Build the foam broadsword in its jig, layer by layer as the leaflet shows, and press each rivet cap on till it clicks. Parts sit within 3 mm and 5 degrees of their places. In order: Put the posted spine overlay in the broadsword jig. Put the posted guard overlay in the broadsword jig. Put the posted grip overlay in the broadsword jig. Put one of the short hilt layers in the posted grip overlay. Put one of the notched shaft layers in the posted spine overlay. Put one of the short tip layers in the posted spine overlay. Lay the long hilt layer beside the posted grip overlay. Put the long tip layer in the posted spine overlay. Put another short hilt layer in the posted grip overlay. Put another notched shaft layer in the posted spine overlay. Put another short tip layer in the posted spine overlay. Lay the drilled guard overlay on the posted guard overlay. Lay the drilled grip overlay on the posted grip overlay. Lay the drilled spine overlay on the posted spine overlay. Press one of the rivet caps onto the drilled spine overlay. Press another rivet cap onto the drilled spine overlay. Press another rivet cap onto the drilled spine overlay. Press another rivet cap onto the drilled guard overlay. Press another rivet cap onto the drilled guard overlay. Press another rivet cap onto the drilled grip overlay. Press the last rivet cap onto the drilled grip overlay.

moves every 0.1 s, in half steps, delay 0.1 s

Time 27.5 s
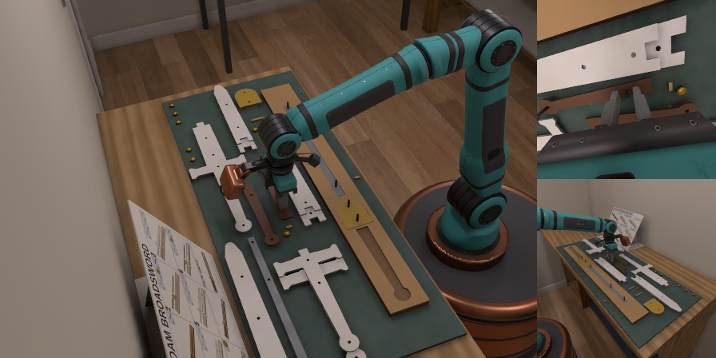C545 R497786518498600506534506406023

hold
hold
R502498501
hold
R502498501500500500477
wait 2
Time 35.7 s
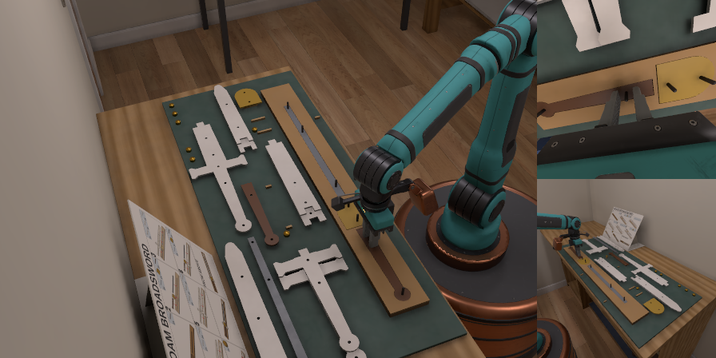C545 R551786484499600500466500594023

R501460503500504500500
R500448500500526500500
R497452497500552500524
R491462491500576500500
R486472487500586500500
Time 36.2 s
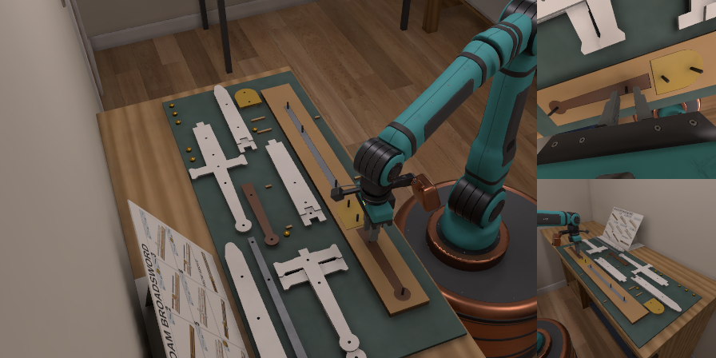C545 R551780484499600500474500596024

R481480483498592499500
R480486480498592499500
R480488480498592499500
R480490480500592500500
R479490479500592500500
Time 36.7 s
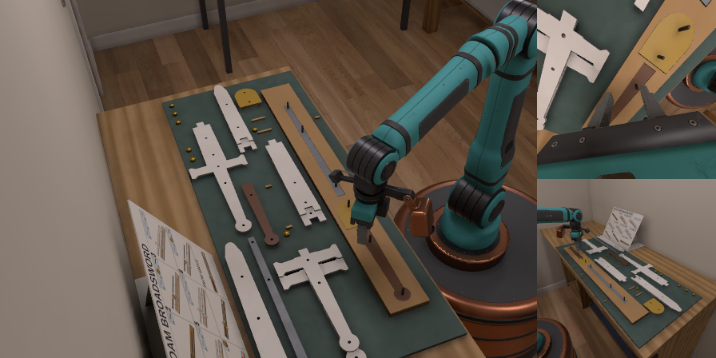C545 R546775480500600500545500589047

R479492479499592502500
R479494479499592502500
R479494479499592502500
R479494479500592500500
R479496479500592500500
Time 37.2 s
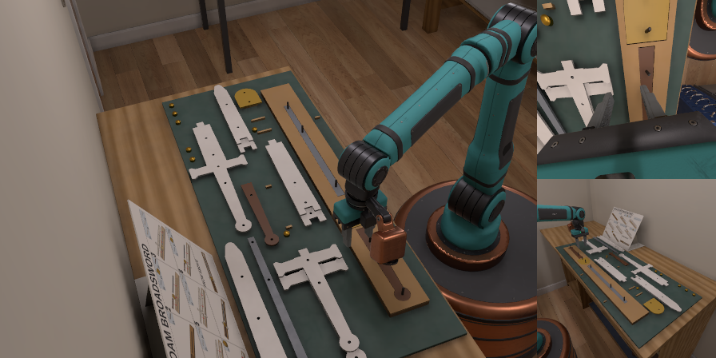C545 R541773475500600501592500539047

R479496479499590502500
R479498478499590502500
R479496479499592502500
R477496479499592502500
R477498479499592502500
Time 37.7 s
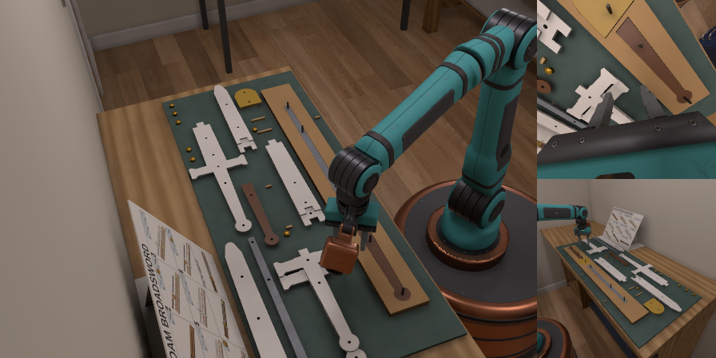C545 R537773470500600500596500471047

R479498479499592502500
R479496478500592500500
R479498479500592500500
R477500479500592500500
R479498479499592502500
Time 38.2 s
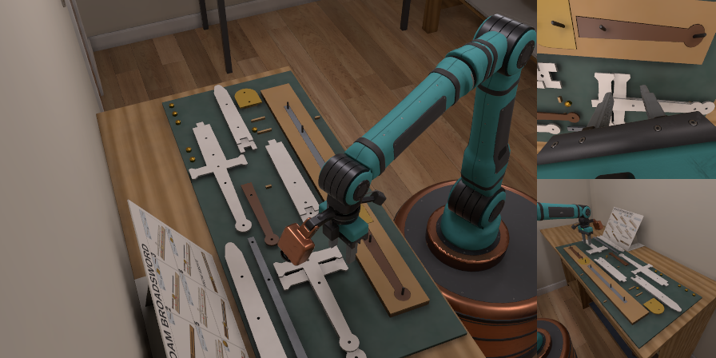C545 R531773465501600500554500416047

R479498479499592502500
R479500479500590500500
R479500479500590500500
R479502479500592500500
R479504479500592500500
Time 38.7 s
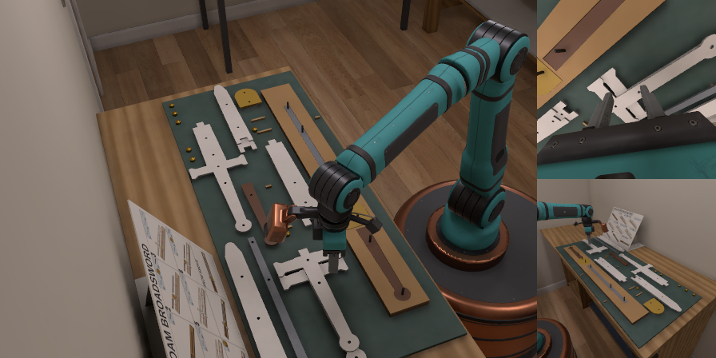C545 R526773460500600500488500401047

R479504479500592500500
R479506479500592500500
R480510480500592500500
R483516484500590500500
R488518488500584500500
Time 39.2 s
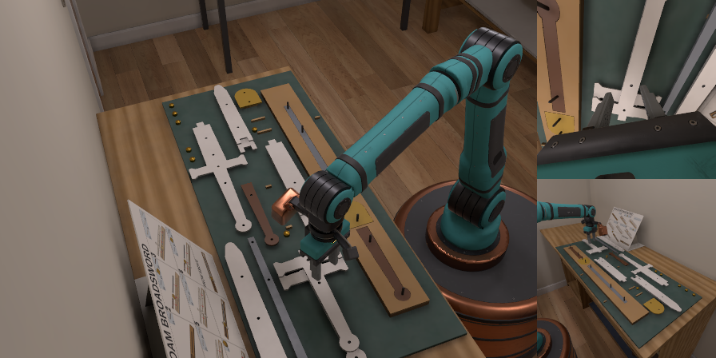C545 R521775455500600500427500432047

R494518495500558500500
R498516499
R501508503500508500500
R501502503
hold
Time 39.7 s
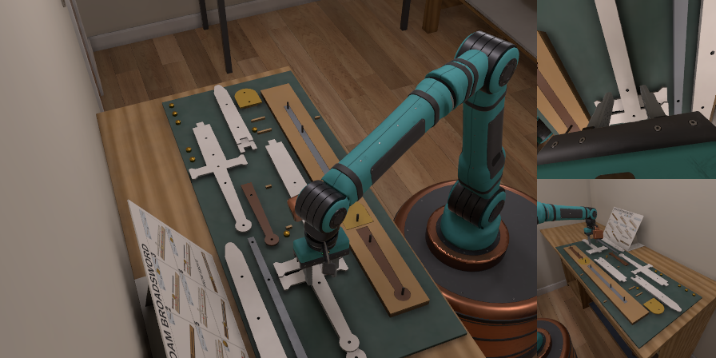C545 R520779453500600500406500466047

hold
R502510501
R502524501
R502534501
R501532503
R501524503
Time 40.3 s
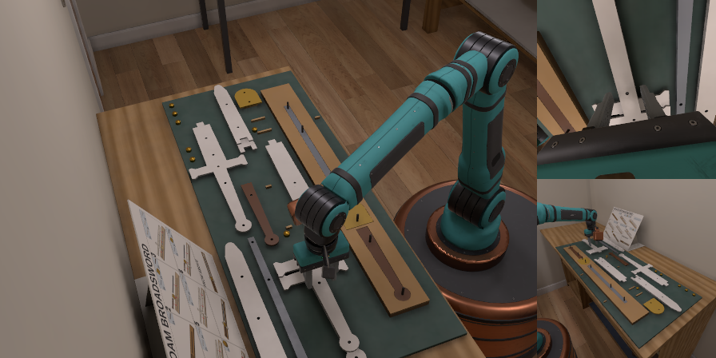C545 R519782453500600500406500466047

R501514503
hold
hold
hold
R502498501500500500477
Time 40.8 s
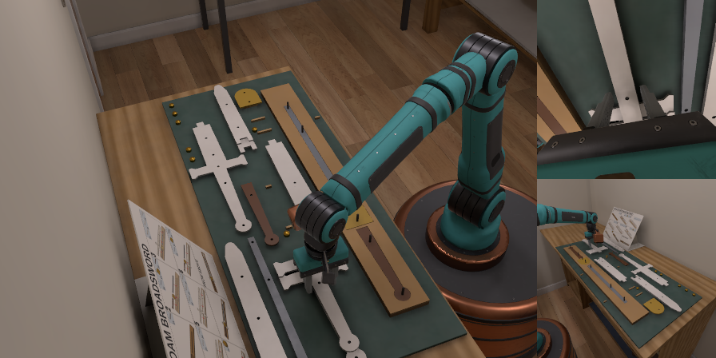C545 R519787453500600500406500465047

hold
hold
hold
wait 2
R503480503
R504460506500502500500
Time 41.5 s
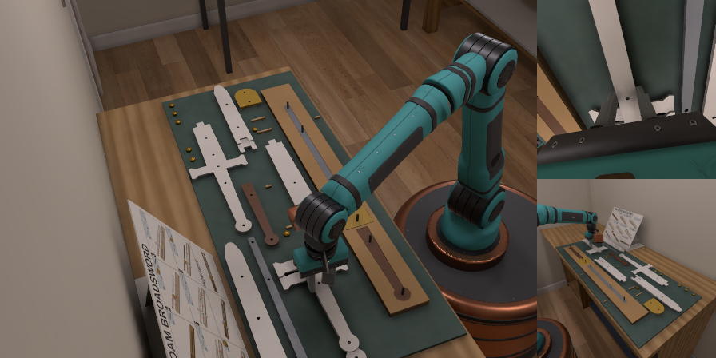C545 R519787453500600500406500465033

R513432515
R528418526500500500500
R555428549500498500500
R578452570
R593474586
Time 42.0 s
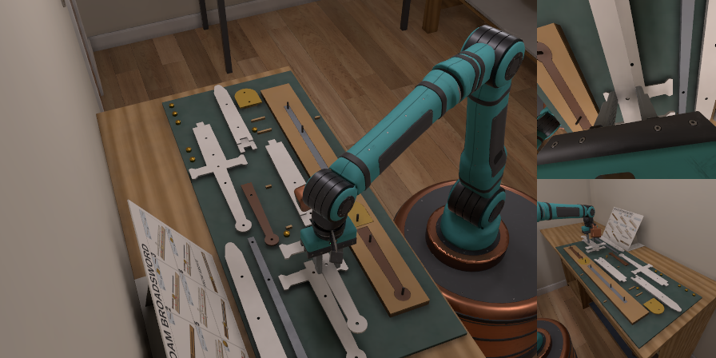C545 R525774458500600500406500466033

R597488590
R597498590
R593506586
R580514571
R559520553
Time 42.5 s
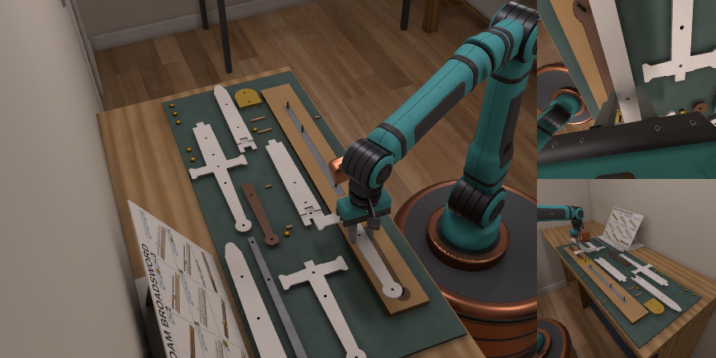C545 R544773475500600500406500465033

R536522532
R517520516
R506514507
R503510503
hold
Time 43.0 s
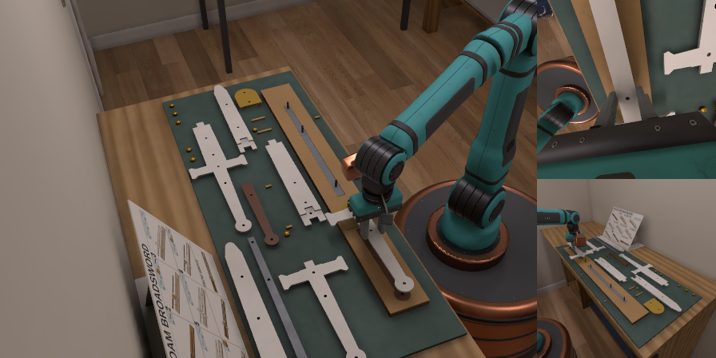C545 R551777482500600500406500465033

hold
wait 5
R502502501
R502506501500502500500
R502508501
R501510503500500500500
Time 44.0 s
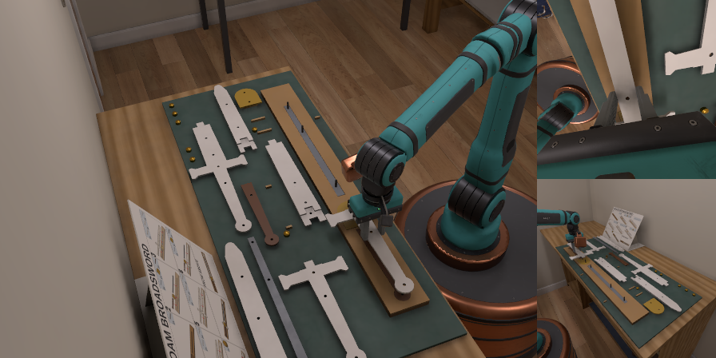C545 R552779482500600500406500466033

R501510503
R501510503
hold
hold
hold
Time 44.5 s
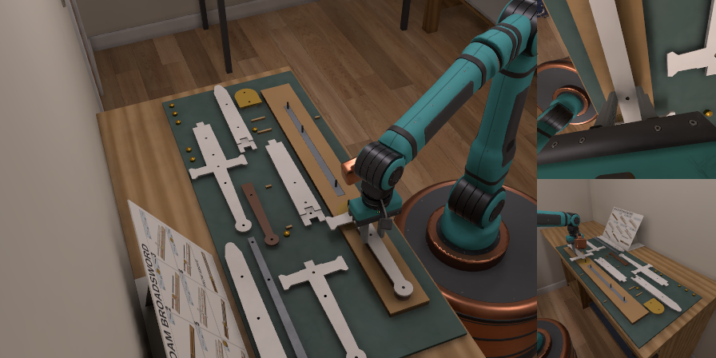C545 R551781482500600500406500466033

hold
R502506501
R502512501
R502518501
R501518503
R501514503
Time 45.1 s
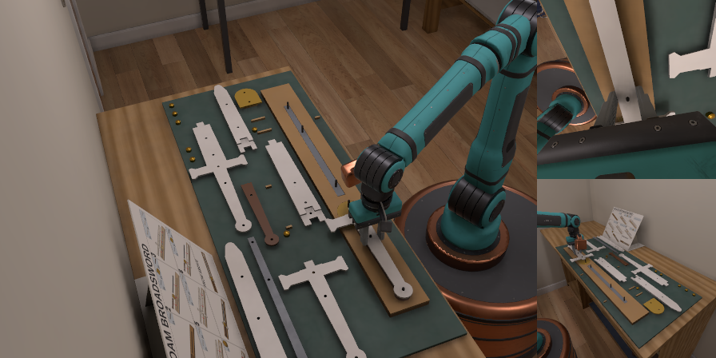C545 R551783482500600500406500466033

R501510503
R502506501
R502504501
hold
hold
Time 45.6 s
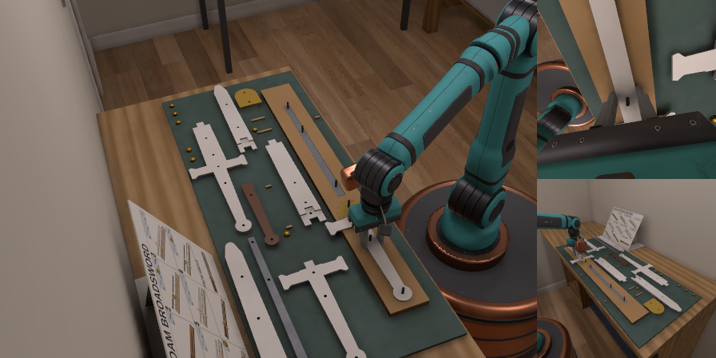C545 R551786482500600500406500466033

R503498503
hold
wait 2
R502498501500500500514
hold
hold
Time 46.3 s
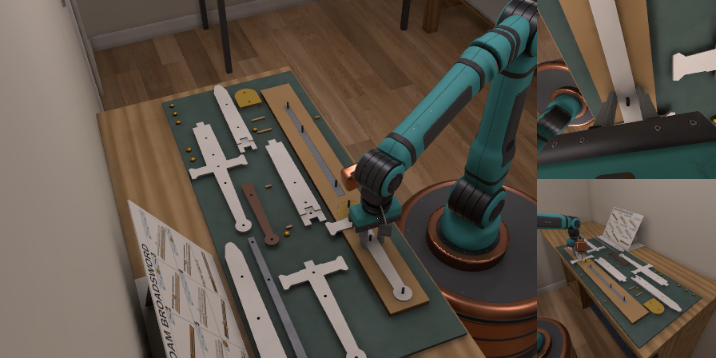C545 R552786482500600500406500466046

R501498503
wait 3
R502480501
R498460504
R489438515
R473428531499500502521
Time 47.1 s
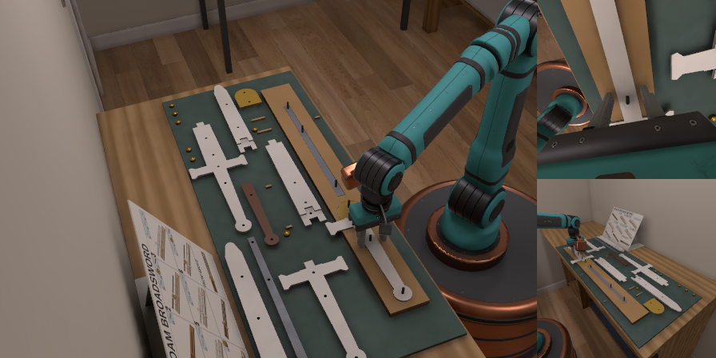C545 R552785482500600500406500466047

R450438557
R432458577500500500500
R419480591
R413492595
R412496596
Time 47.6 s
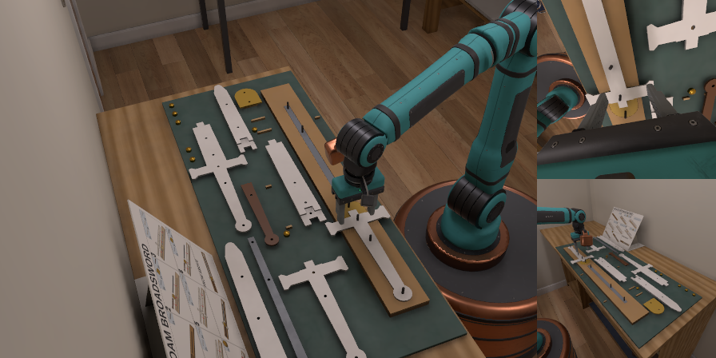C545 R542773492500600500406500465068

R412498598
R412500598
R413504595
R418512588
R429520580
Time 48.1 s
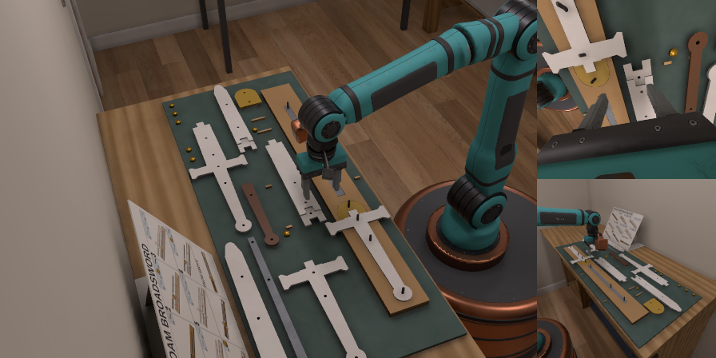C545 R521773514501600499406500465068

R449526558
R471528535
R488524517
R498518505
hold
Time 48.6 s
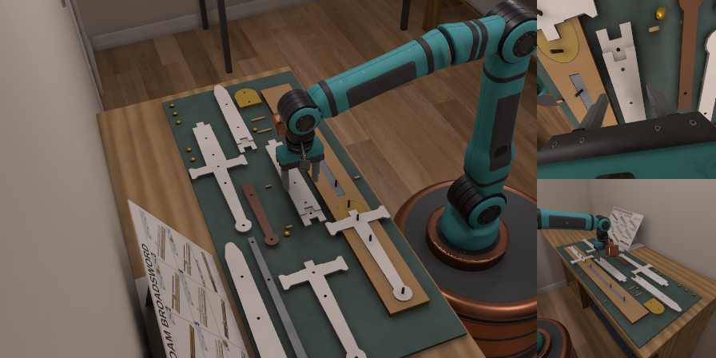C545 R510778526500600500406500465068

hold
hold
hold
R502512501
R502526501500502500500
R502534501500500500500
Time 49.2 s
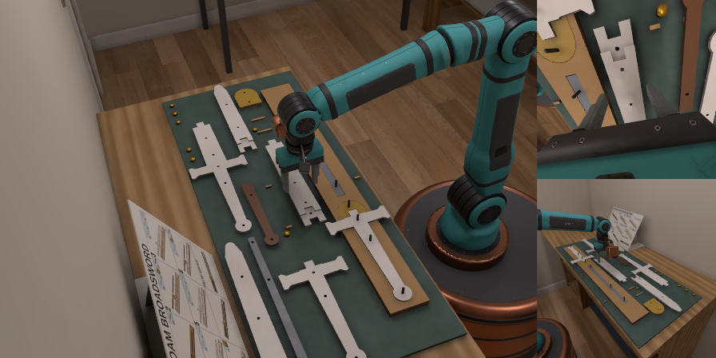C545 R510780526500600500406500466068

R502532501
R502524501
R502516501
R502508501
hold
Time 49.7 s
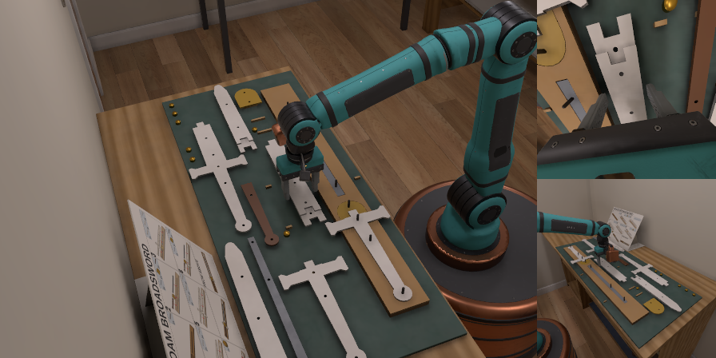C545 R510787526500600500406500465068

hold
hold
R502498501500500500477
hold
hold
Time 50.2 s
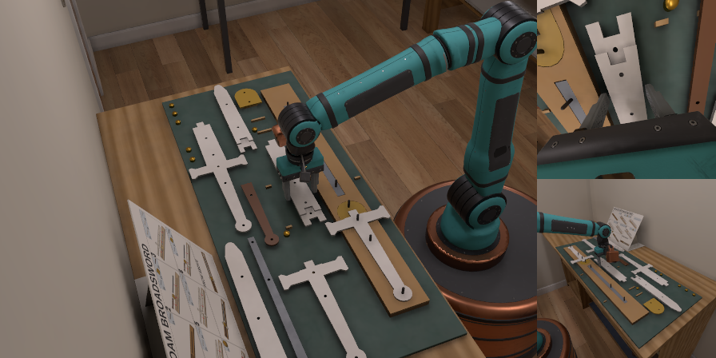C545 R510787526500600500406500465056

hold
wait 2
R502480501
R502462501
R512436499
R528426497
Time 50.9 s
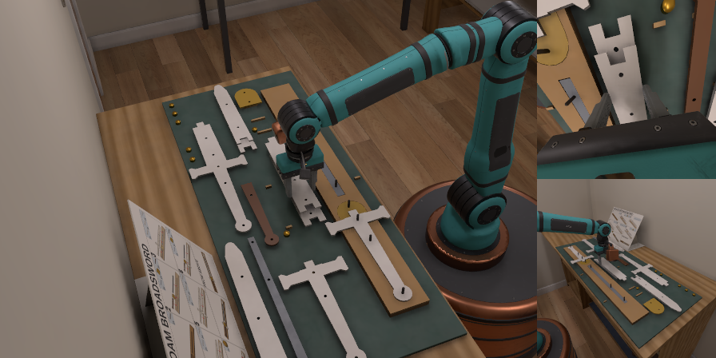C545 R510784526500600500406500466055

R563436491
R593456485
R612482480
R609496481
R590508486
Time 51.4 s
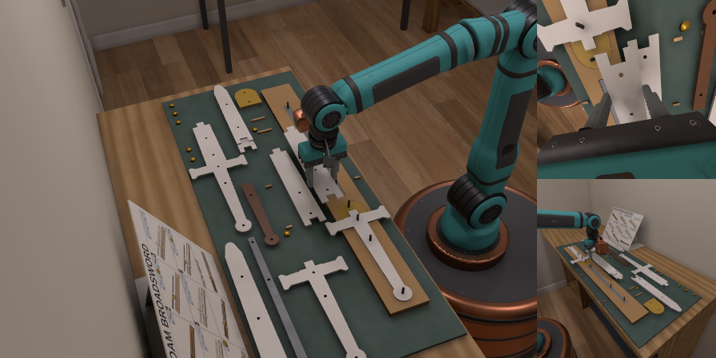C545 R526774523500600500406500466055

R566514490
R537518495
R519516497
R506514501
R502508501
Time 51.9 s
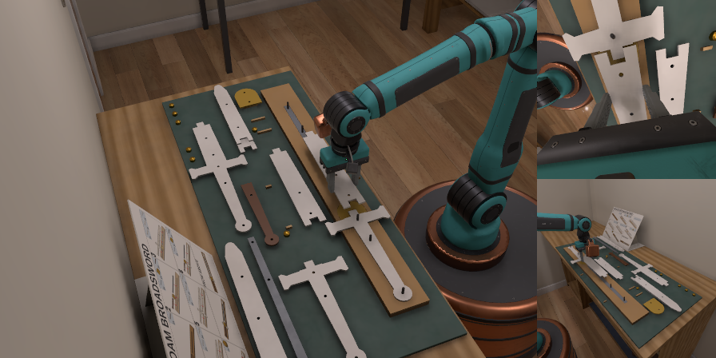C545 R537777521500600500406500466055

hold
hold
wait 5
R502502501
R502506501
R502510501
